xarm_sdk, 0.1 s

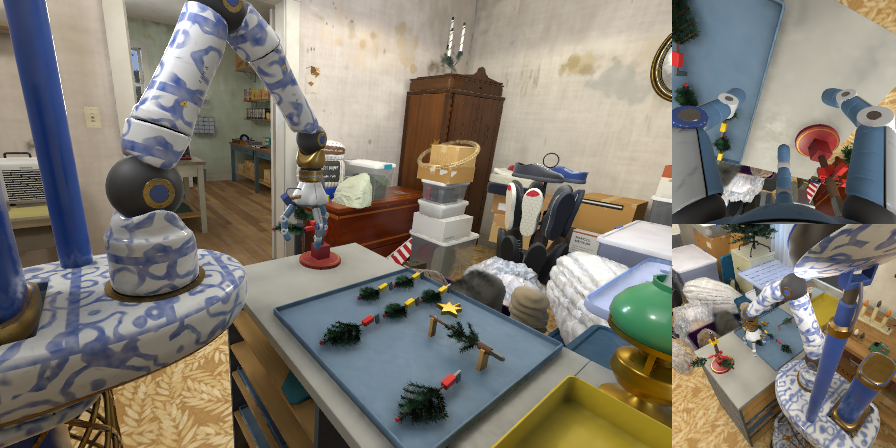R 427 81 166, -1 -2 -100, 16 99 -2, 95, tips 0 -56 147, 48 28 147, -48 28 146. Base. Camera 0 -619 456, 56 77 -29, 81 -58 5
arm.set_servo_cartesian([426.6, 80.6, 165.7, -178.8, -0.6, 170.7])
arm.set_gripper_position(567)
arm.move_thumb(0.0, -55.6, 146.6)
arm.move_index(47.7, 27.7, 146.7)
arm.move_middle(-48.0, 27.5, 146.2)
base.move(0.0, 0.0, 0.0)

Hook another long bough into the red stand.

arm.set_servo_cartesian([415.5, 21.8, 141.6, -179.0, -1.3, 169.9])
arm.set_gripper_position(570)
arm.move_thumb(0.0, -55.9, 146.6)
arm.move_index(48.0, 28.0, 146.7)
arm.move_middle(-48.3, 27.6, 146.2)
base.move(0.0, 0.1, 0.0)
